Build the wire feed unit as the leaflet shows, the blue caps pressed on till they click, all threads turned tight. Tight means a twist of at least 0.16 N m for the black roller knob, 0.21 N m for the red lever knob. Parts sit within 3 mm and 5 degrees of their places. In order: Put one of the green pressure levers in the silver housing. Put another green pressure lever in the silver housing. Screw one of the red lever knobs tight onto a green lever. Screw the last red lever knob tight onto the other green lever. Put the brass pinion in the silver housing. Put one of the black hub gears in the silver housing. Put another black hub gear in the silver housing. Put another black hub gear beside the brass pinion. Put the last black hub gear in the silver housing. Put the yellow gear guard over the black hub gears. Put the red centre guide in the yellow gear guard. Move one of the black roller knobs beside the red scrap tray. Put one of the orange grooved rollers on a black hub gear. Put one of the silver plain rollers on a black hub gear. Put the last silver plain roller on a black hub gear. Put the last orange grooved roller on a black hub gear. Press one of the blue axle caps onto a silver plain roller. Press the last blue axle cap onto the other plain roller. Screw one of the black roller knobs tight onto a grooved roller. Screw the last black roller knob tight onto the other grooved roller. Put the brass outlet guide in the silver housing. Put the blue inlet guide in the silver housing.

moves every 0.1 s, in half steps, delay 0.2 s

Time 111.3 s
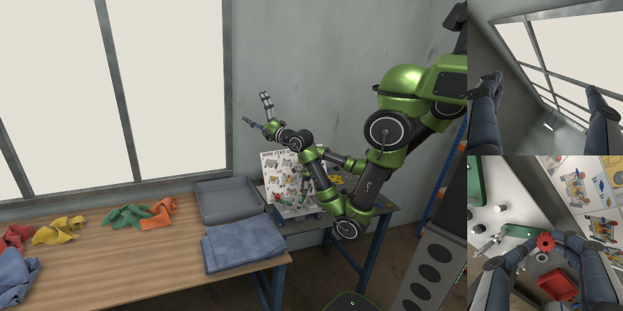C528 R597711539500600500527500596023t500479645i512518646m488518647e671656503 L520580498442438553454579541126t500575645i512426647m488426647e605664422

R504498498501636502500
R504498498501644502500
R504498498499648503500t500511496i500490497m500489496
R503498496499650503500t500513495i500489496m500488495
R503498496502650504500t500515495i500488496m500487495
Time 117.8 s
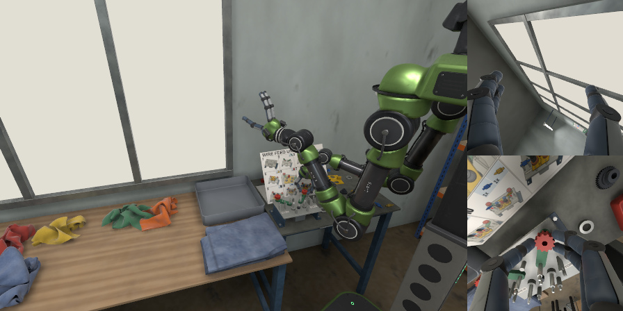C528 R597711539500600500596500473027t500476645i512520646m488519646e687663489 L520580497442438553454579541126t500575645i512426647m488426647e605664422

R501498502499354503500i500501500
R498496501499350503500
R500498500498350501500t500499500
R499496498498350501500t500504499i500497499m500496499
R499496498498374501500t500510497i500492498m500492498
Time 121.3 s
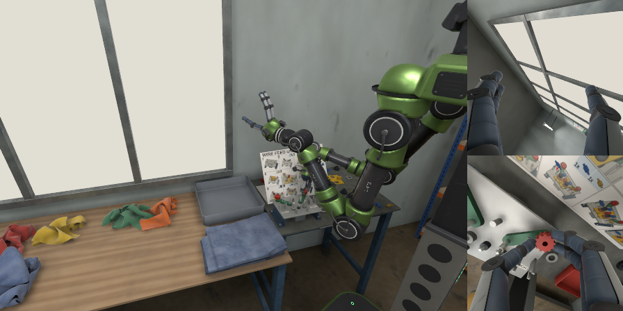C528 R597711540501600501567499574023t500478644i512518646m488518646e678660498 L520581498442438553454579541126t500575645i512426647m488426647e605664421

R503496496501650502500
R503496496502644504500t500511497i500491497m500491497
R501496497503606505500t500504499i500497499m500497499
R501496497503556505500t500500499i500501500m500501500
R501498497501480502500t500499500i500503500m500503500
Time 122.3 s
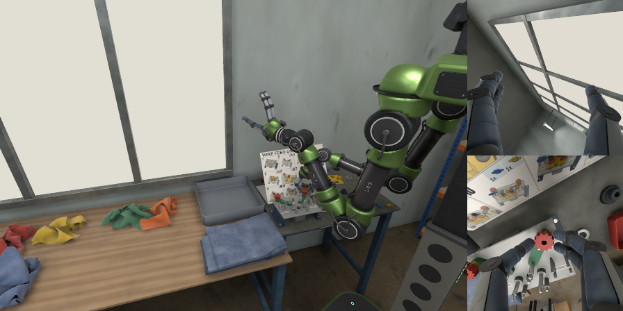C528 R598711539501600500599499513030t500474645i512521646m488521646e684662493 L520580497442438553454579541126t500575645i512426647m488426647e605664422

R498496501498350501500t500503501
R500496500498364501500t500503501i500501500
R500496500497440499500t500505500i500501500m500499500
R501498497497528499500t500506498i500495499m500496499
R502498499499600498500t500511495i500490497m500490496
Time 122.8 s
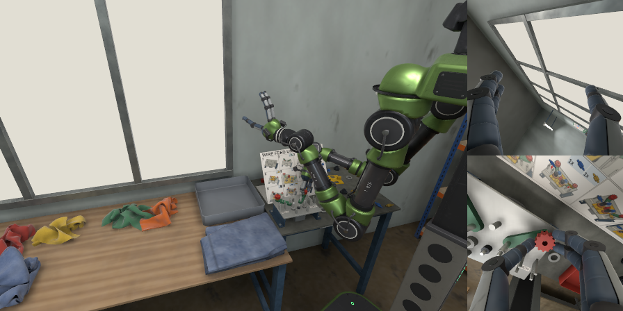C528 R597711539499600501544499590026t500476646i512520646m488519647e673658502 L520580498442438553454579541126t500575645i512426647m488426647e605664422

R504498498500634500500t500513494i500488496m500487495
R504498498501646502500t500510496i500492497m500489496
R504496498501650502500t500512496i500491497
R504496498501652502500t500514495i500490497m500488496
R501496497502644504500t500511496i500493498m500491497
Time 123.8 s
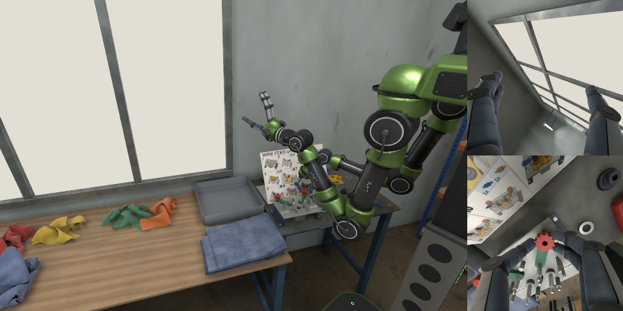C528 R597711539500600500596500470026t500476645i512519646m488519646e688663489 L520580497442438553454579541126t500575645i512426647m488426647e605664422

R500498500501356502500
R500498500499352503500
R498496501499350503500t500503501i500497501m500497501
R500496500498350501500
R500496500498364501500t500504500i500496500m500497500
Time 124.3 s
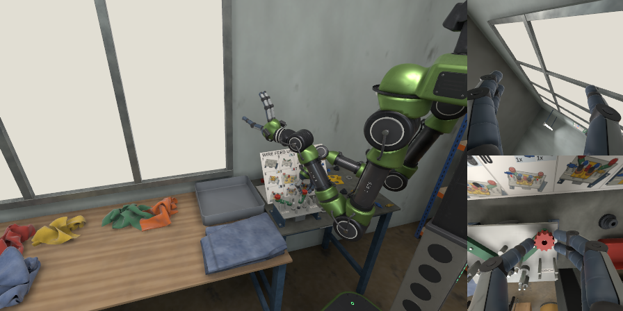C528 R598711539501600501586499551030t500475645i512521646m488521646e680661497 L520580498442438553454579541126t500575645i512426647m488426647e605664422

R502498499497440499500t500501500i500499500
R502498499497528499500t500507498i500494498m500494498
R502498499499600498500t500513495i500490496m500489496
R504498498500634500500t500515495i500489496m500488496
R503498496501646502500t500514495
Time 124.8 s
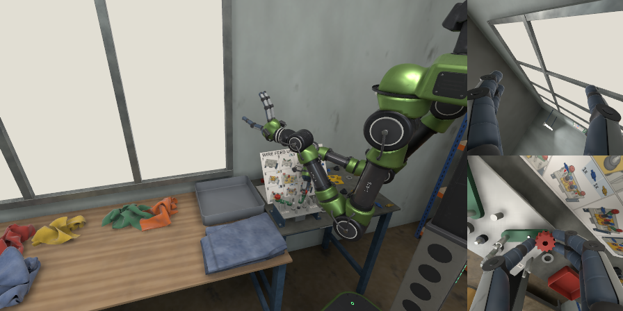C528 R597711539500600500552500585025t500477645i512519647m488519647e676659500 L520581498441438553454579541126t500575645i512426647m488426647e605664422

R504496498501650502500t500515494i500489496m500487495
R504496498501652502500t500516494i500488496
R501496497502644504500t500512496i500491497m500490497
R501496497503606505500t500504499i500497499m500497499
R501496497503554505500t500499500i500501500m500501500
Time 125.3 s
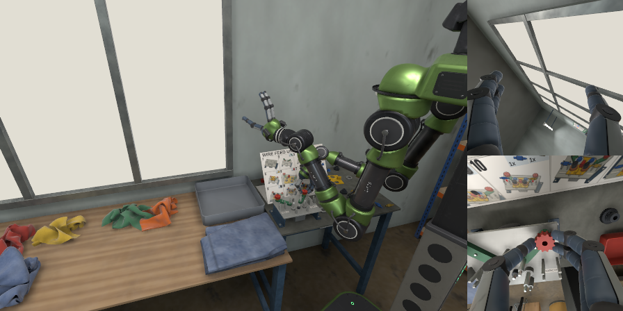C528 R597711539502600500600498503023t500478645i512517646m488517646e686663491 L520581497441438553454579541126t500575645i512426647m488426647e605664422

R501496497501480502500t500498500i500503500m500503500
R502498499500418500500t500497500i500504500m500504500
R502498499500376500500
R500500500501358502500
R498498501499352503500t500499500
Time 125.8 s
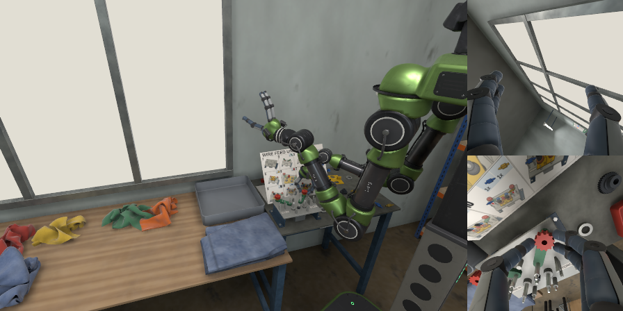C528 R598711539501600500600499494030t500474645i512521646m488521647e686662491 L520580497442438553454579541126t500575645i512426647m488426647e605664422

R498496501499350503500t500504500i500496500m500496500
R500496500498348501500
R502496499498356501500t500505500i500496500m500496500
R501496497497394499500t500501500i500499500m500499500
Rt500506498i500495498m500495498
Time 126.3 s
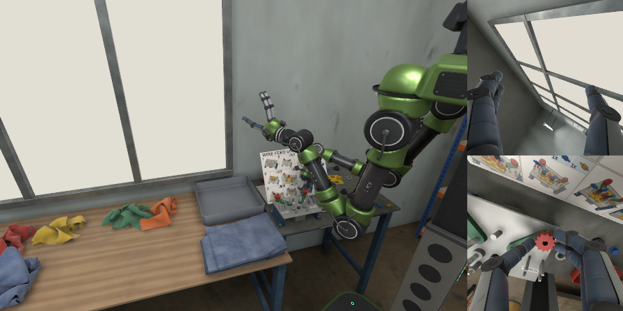C528 R597711539500600501558499581027t500476645i512520647m488519647e675658501 L520580498442438553454579541126t500575645i512426647m488426647e605664422

Rt500513495i500490496m500490496
R502498499t500516494i500486495m500486495
hold
Rt500515495m500486495
R502498499500524500500t500510497i500491497m500490497
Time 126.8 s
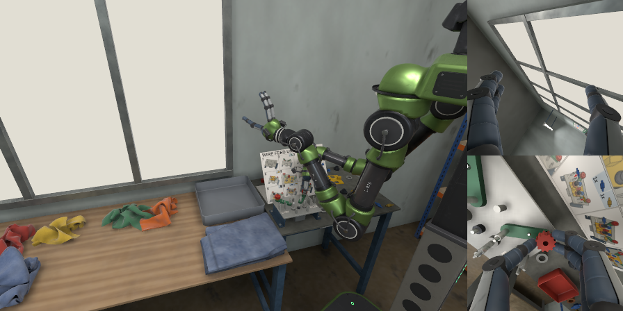C528 R597711539500600500526500597023t500479644i512519646m488519646e671656504 L520580498442438553454579541126t500575645i512426647m488426647e605664422

R502498499500568500500
R502498499500610500500
R502498499501636502500
R504498498501646502500
R504496498501648502500t500512496i500490497m500489496
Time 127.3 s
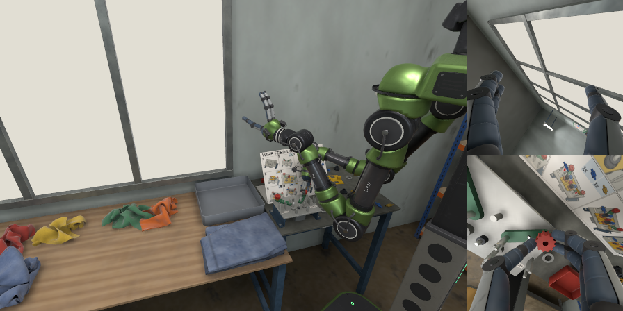C528 R597711539501600500559499581023t500478645i512519646m488519646e677659499 L520580497442438553454579541126t500575645i512426647m488426647e605664422

R504496498501650502500t500514495i500489496m500488495
R504498498501650502500t500516494i500488496m500487495
R501496497502626504500t500508497i500494498m500494498
R501496497503582505500t500501500i500501500m500501500
R501496497502516504500t500499500i500502500m500502500
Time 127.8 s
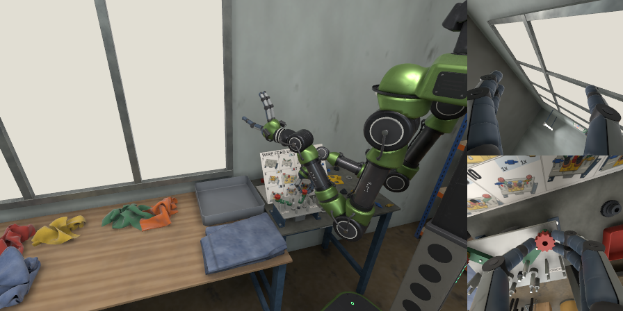C528 R597711539502600499600498492023t500478645i512518646m488518646e686663490 L520581498441438553454579541126t500575645i512426647m488426647e605664422

R504498498501446502500t500497500i500503500m500503500
R504500498502394499500i500503500m500503500
R502500499502364499500
R500498500500352500500
R498496501498350501500
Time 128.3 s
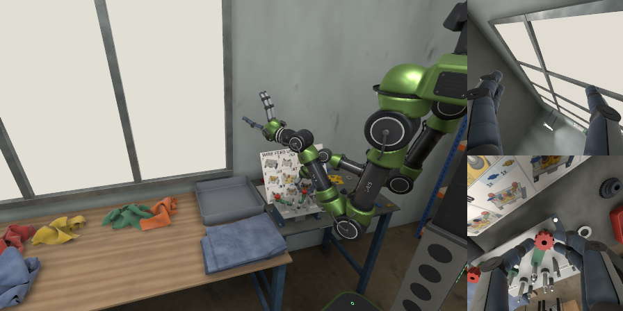C528 R598711539501600500600499503030t500474645i512522646m488521646e685662492 L520580497442438553454579541126t500575645i512426647m488426647e605664422

R498496501498350501500t500504500i500496500m500495500
R500498500498350501500
R502496499498398501500m500496500
R502498499497486499500i500499500
R502498499497570499500t500508497i500495498m500494497
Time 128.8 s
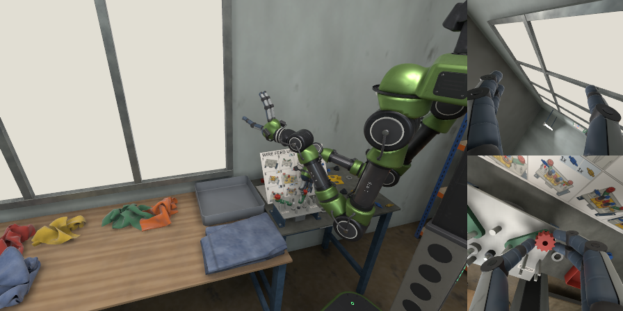C528 R597711539500600502550498586027t500476645i512520646m488519647e674658501 L520580498442438553454579541126t500575645i512426647m488426647e605664422

R504498498497622499500t500514495i500490497m500489496
R504498498498642501500t500515494i500489496m500488495
R503496496501648502500t500516495i500489497m500487496
R503496496501650502500
R503496496502650504500
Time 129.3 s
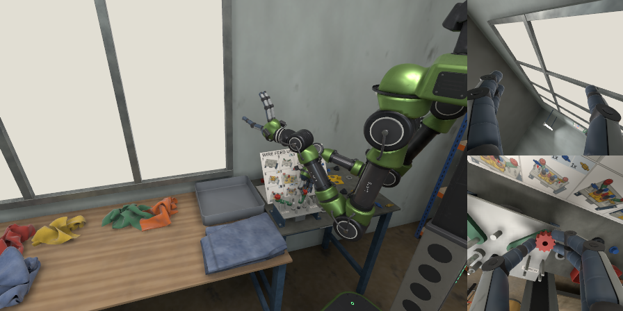C528 R597711539501600500586499551023t500478644i512518646m488518646e682661495 L520580497442438553454579541126t500575645i512426647m488426647e605664421

R501496497502626504500t500508497i500495498m500494498
R501496497503584505500t500500499i500501500m500501500
R501498497502518504500t500499500i500502500m500502500
R502498499501446502500t500498500i500503500m500503500
R502498499502392499500
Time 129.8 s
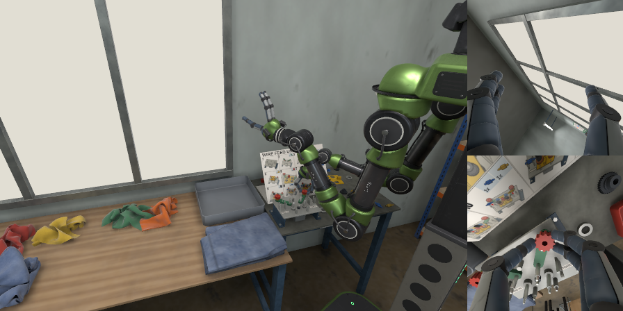C528 R597711539500600500596500470025t500477645i512518646m488519646e688663489 L520580497442438553454579541126t500575645i512426647m488426647e605664422

R500498500500364500500
R500498500500354500500
R500498500498350501500
R500496500498350501500t500503501i500497501m500496500
R500496500498350501500
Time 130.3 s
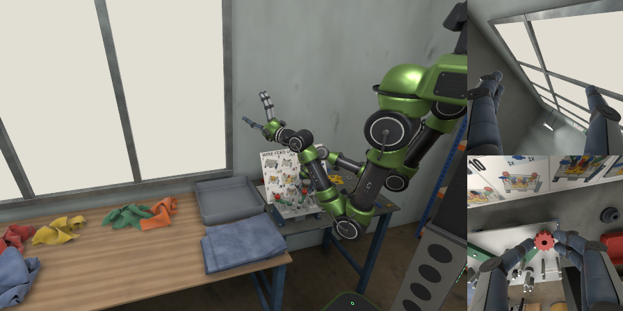C528 R598712539501600501591498542029t500475645i512521646m488521646e681661496 L520580497442438553454579541126t500575645i512426647m488426647e605664422

R499496498496398502500t500503500m500497500
R501498497498486501500i500498499
R502498499498568501500t500509497i500493497m500494498
R504498498500622500500t500514494i500488495m500488495
R504498498500642500500t500516494i500487495m500486495
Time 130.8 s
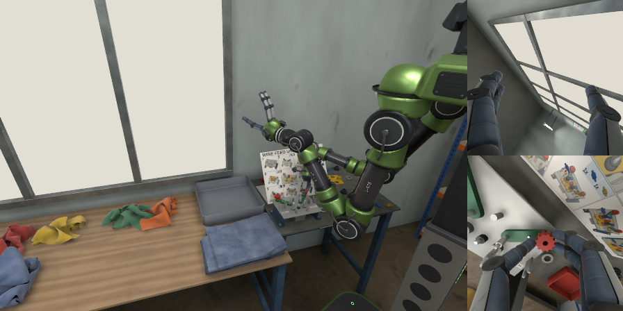C528 R597711539500600501546500589026t500477645i512519647m488519647e675658501 L520581498441438553454579541126t500575645i512426647m488426647e605664422

R504496498498648501500m500486495
R504496498499650503500
R503496496501652502500i500488496
R501496497502628504500t500508497i500494498m500494498
R501496497502584504500t500501500i500501500m500501500
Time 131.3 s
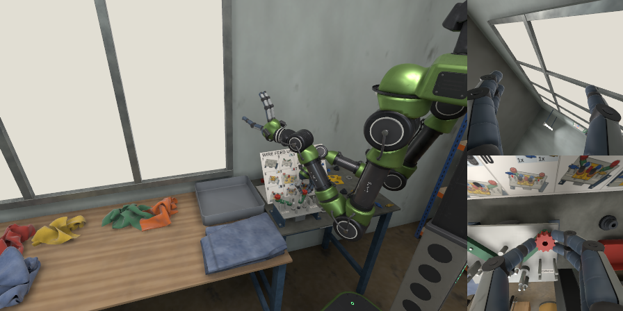C528 R597712539502600500599499514022t500478644i512517646m488517646e685662491 L520581497441438553454579541126t500575645i512426647m488426647e605664422

R501496497502518504500t500499500i500502500m500502500
R501496497501448502500t500498500i500503500m500503500
R502498499502394499500t500498500i500503500m500503500
R500498500500364500500
R500498500501354502500
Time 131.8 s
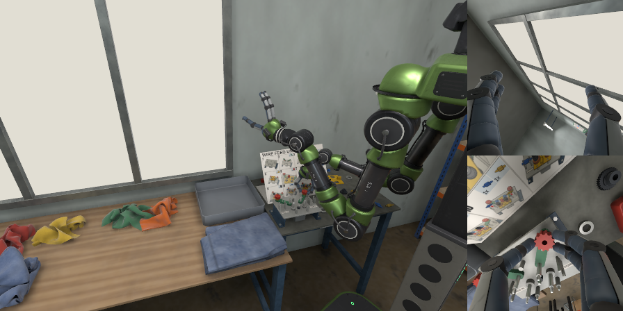C528 R598711539501600500599499485028t500475645i512520646m488520646e686663490 L520580497442438553454579541126t500575645i512426647m488426647e605664422

R498498501499350503500
R500498500499350503500t500504500i500496500m500496500
R500498500498350501500
R502496499
R502496499497486499500i500499500m500499500
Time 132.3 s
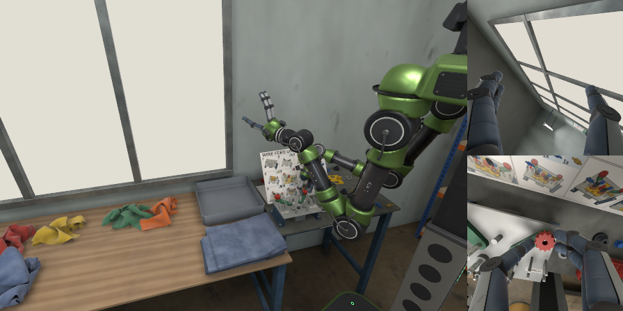C528 R597712539500600502566499575027t500476645i512520646m488520646e676659500 L520580498442438553454579541126t500575645i512426647m488426647e605664422

R502496499497570499500t500508497i500493498m500494498
R504498498498622501500t500514495i500489496m500489496
R504498498500642500500t500516494i500488495m500487495
R503498496501648502500t500516495i500488496m500487496
R503496496501650502500
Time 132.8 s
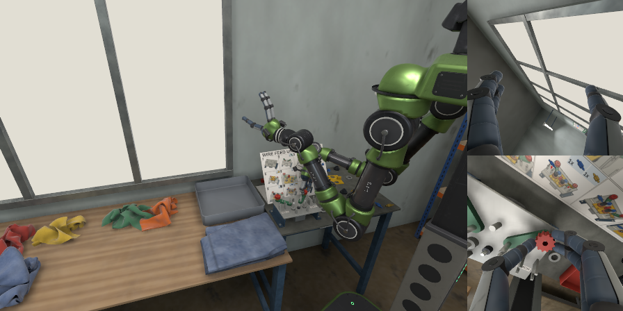C528 R597711539501600501573499568023t500478644i512518646m488518646e680660497 L520581497442438553454579541126t500575645i512426647m488426647e605664421

R503496496502652504500
R501496497500628504500t500508497i500495498m500494498
R501496497502586504500t500501500i500501500m500500499
R502498499500472500500t500499500i500502500m500501500
Rt500498499i500504500m500501499
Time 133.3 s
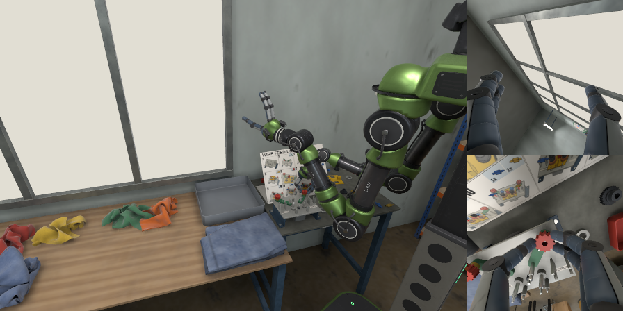C528 R597711540501600500598499479024t500477645i512516646m488519646e687663489 L520581498442438553454579541126t500575645i512426647m488426647e605664422

Ri500503500m500502500
hold
hold
R502498499501500502500t500499501
R502498499500496504500
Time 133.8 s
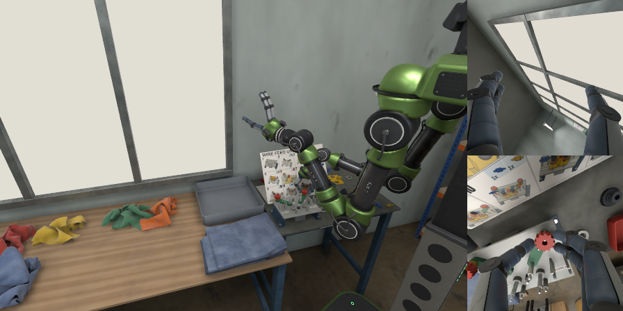C528 R597711539502600500600498498029t500475644i512521646m488521646e686662491 L520581497442438553454579541126t500575645i512426647m488426647e605664422

R502498499500464504500i500502500m500502500
R502500499499426503500t500501500i500503500m500503500
R502500499500396500500t500501500
R500498500500382500500t500500501i500502500m500502500
R500498500500378500500
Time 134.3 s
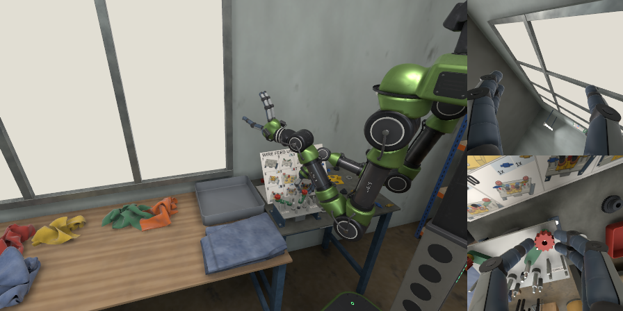C528 R598711539500600500598500520032t500474645i512523646m488523646e684662493 L520580497442438553454579541126t500575645i512426647m488426647e605664422

R500496500498376501500
R502496499498376501500
R501496497498382501500t500505500i500497501m500497501
R501496497498416501500t500506500i500496501m500496501
Ri500496500m500495500
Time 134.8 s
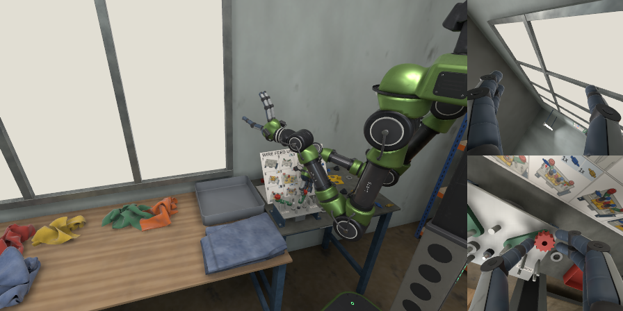C528 R598711540500600501551499586033t500474646i512524646m488524646e674658502 L520580498442438553454579541126t500575645i512426647m488426647e605664422

R502498499499482498500t500502500i500499500m500499500
Rt500506498i500497499m500497499
Rt500512495i500492497m500492497
R503500501500500500500t500515494i500489496m500490496
R503498501t500516494i500488496m500489496
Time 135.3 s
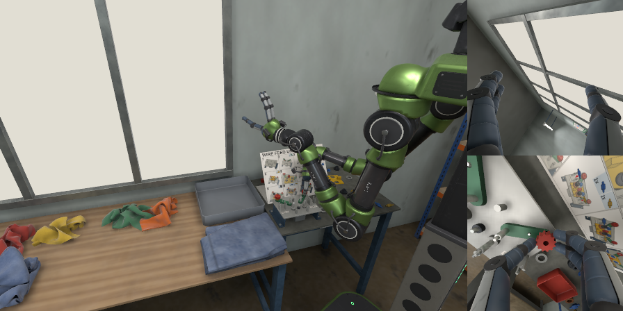C528 R597711539500600500524500597026t500478646i512521647m488521647e670656504 L520580497442438553454579541126t500575645i512426647m488426647e605664422

Rt500516493m500489496
hold
R503498501500498500500
Rt500516494i500488496
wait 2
R503496501501516502500t500518493i500487496m500487496
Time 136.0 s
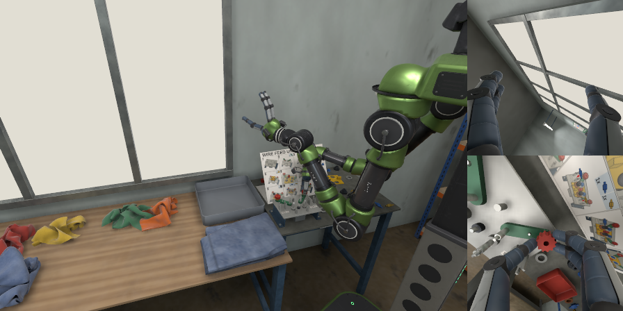C528 R597712539500600500524500597023t500480645i512520646m488520646e670656504 L520580497442438553454579541126t500575645i512426647m488426647e605664422

R503496501501532502500t500519492i500485495m500486495
R503496501501544502500
R503496501500550500500
R503496501500552500500
R503496501500554500500t500519492m500486495
R504498500498554501500
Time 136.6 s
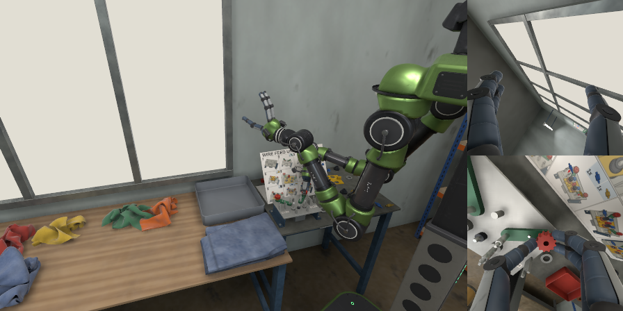C528 R597712539500600500544500590022t500480644i512519646m488519646e674658502 L520580497442438553454579541126t500575645i512426647m488426647e605664422

R504496500498552501500
R504498498500500500500
Ri500489495m500484494
hold
hold
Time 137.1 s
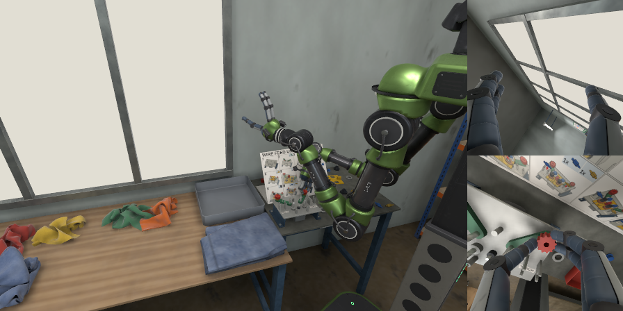C528 R596712540500600500563500577022t500480644i512517646m488521646e676659500 L520581497441438553454579541126t500575645i512426647m488426647e605664422

hold
R504498498
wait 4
Rt500511496i500494498m500490497
R506498499500502500500t500501500i500499500m500499500
Rt500499500i500501500m500501500
R506496499t500498500i500502500m500502500
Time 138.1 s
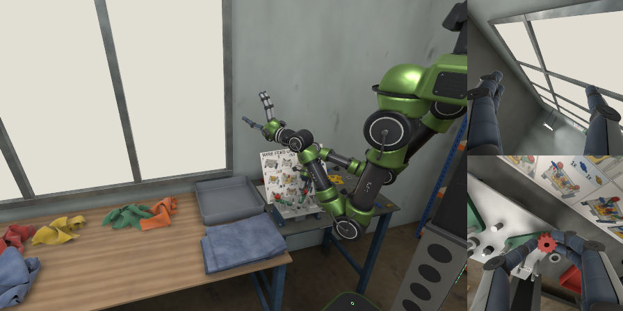C528 R596711539500600500559500581023t500480644i512518646m488522646e675658501 L520581497442438553454579541126t500575645i512426647m488426647e605664422

R505488497500500500500t500497500i500504500m500504500
R505478497m500503500
R504470498m500501500
R502468499t500499500i500502500
R502476499t500498500i500503500m500501500
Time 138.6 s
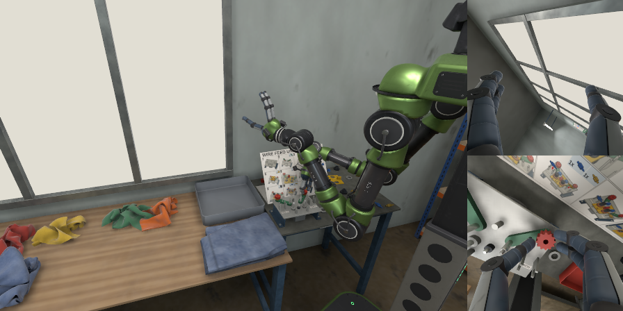C528 R597709539500600500559500581031t500476645i512522646m488525646e676659500 L520580497442438553454579541126t500575645i512426647m488426647e605664422

hold
hold
R502496499t500499500
hold
Ri500501500
R508492503
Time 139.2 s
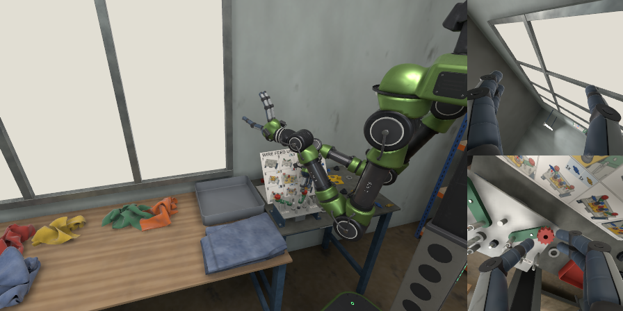C528 R597706539500600500559500581035t500474645i512525646m488526646e675658501 L520580497442438553454579541126t500575645i512426647m488426647e605664422

R523480509500502500500
R554476521500508500500t500501500i500499500m500498500
R595486538500514500500t500505499i500496500m500496499
R632502553502518499500t500501500i500499500m500499500
R652516562502520499500t500506499i500496499m500495499
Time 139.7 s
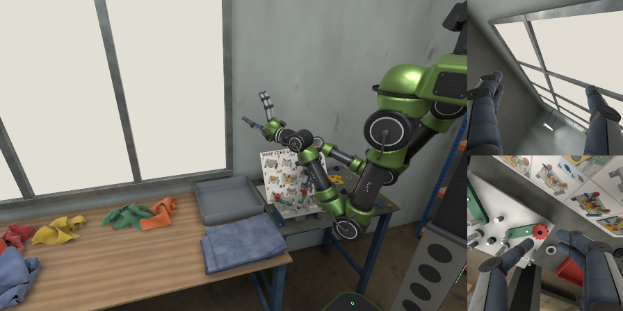C528 R603703542501600500561500579033t500475645i512525646m488524646e679660500 L520581497442438553454579541126t500575645i512426647m488426647e605664422

R662524564502522499500t500499500i500500501m500500501
R663526566502522499500t500503500i500498500m500497500
R663528566501522497500t500499501i500501501m500500501
R663528566503522496500t500499501m500501500
R663528566503522496500i500500501m500501500
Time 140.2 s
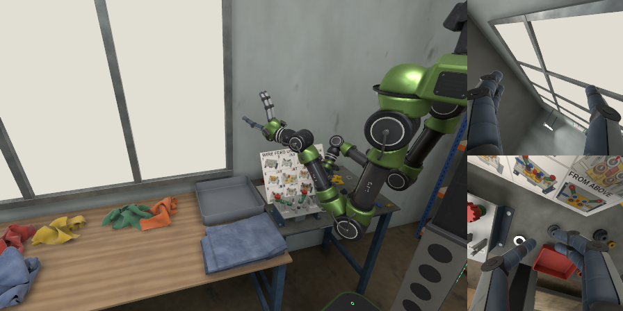C528 R635707554500600501572499569027t500478645i512523646m488522646e693663493 L520580497442438553454579541126t500575645i512426647m488426647e605664422

R664528568505524497500i500499500
R663528566505524497500t500502500m500498500
R658528564507526496500t500505499i500496499m500495499
R640530555505522497500t500501500i500498500m500499500
R612534545503516496500t500499500i500499500
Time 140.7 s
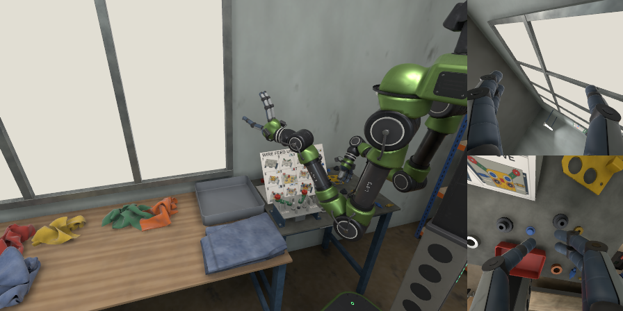C528 R667713566501600503582497557026t500478645i512522647m488521646e699664491 L520580498442438553454579541126t500575645i512426647m488426647e605664422

R578536532i500501500
R543534518497502499500
R520526508
R508516503497498499500
hold
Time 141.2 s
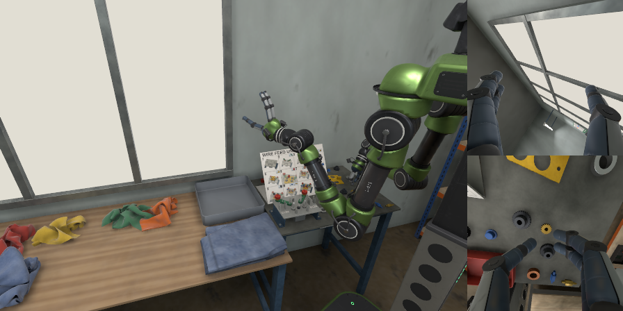C528 R682720572502600502586497551027t500478645i512521646m488521646e701663494 L520580498442438553454579541126t500575645i512426647m488426647e605664422

R502500499
hold
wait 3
R501524497
R501548497
R501566497
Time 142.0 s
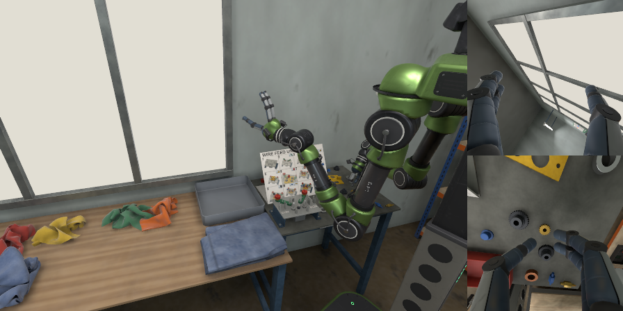C528 R683721572503600502586497552027t500478645i512521646m488521646e701663494 L520580498442438553454579541126t500575645i512426647m488426647e605664422

R501566497502502499500
R501552497
R501538497t500503500i500496500m500496500
Rt500504500
R500508500500502500500i500495500m500495500
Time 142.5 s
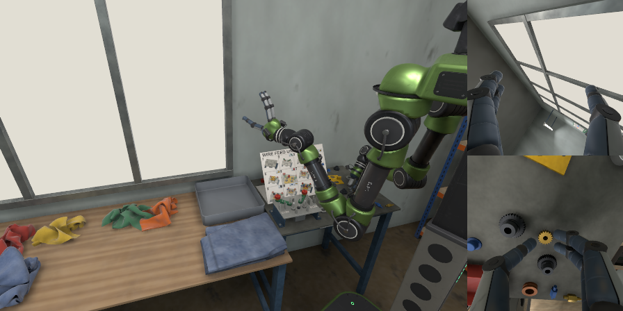C528 R683732572503600502586496551027t500478645i512521646m488521646e701663495 L520580498442438553454579541126t500575645i512426647m488426647e605664422

R499502498500500500500t500504500i500495500m500495500
Rt500504500i500495500m500495500
Rt500501500i500496500m500499500
R502502499t500502499i500498499m500498499
Rt500506498i500496498m500495498
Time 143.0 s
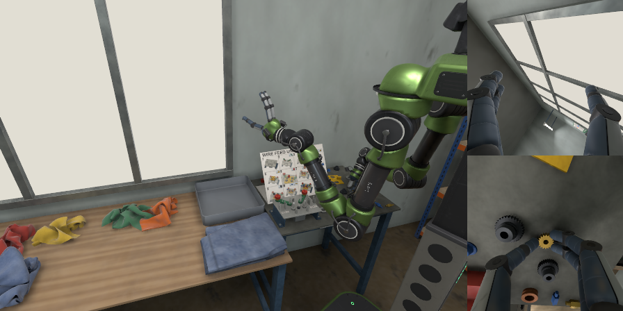C528 R682734572503600502586496551016t500482645i512515647m488516647e700663495 L520580497442438553454579541126t500575645i512426647m488426647e605664422

Rt500510496i500494497m500492497
hold
Ri500494498m500492497
R501498497
R501494497
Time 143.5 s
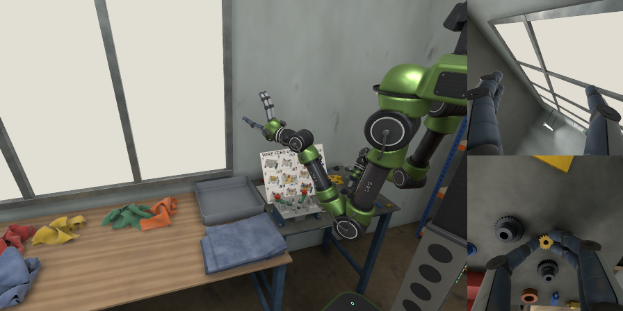C528 R682734572503600502586496551014t500484644i512514646m488515646e700663495 L520580498442438553454579541126t500575645i512426647m488426647e605664422

R500480496
R495456494500498500500
R476430481502492499500
R445408459504486500500
R414398435507480501500
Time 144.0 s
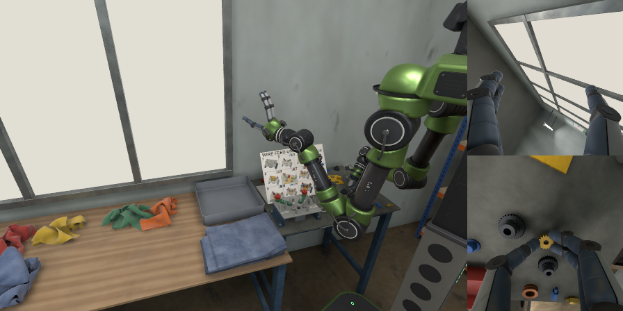C528 R682729572503600502585496552014t500484644i512514646m488515646e700663494 L520580498442438553454579541126t500575645i512426647m488426647e605664422

R391398417510476502500
R380402409513474502500
R374406406513472504500
R370412403510470506500
R366418403508468507500
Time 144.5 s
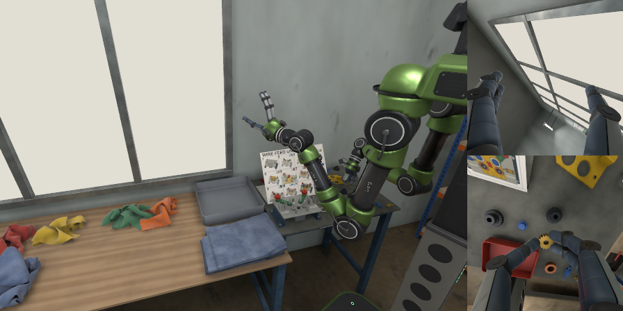C528 R661709558502599510576492564014t500484644i512514646m488515646e700664483 L520580497442438553454579541126t500575645i512426647m488426647e605664422

R361430403504466507500
R358440401502464508500
R353454401498460505500
R349466401496458505500
R345480403494456501500
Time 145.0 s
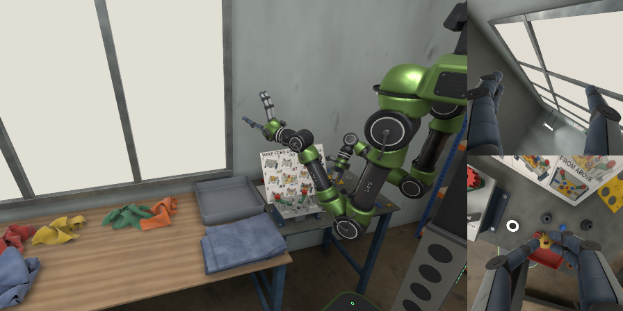C528 R633696540496599514560491580014t500484644i512514646m488515646e699664483 L520580498441438553454579541126t500575645i512426647m488426647e605664422

R343492404495454498500
R342502405495452496500
R342510405495450494500
R352524412493450490500
R375542425493452486500
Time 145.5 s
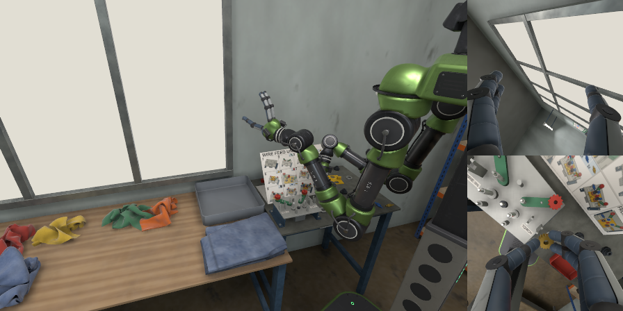C528 R602694522495599510532493594014t500484644i512514646m488515646e682662492 L520580498441438553454579541126t500575645i512426647m488426647e605664422

R410558445493462488500
R447570467495474491500
R476568483
R492556493
R499538498
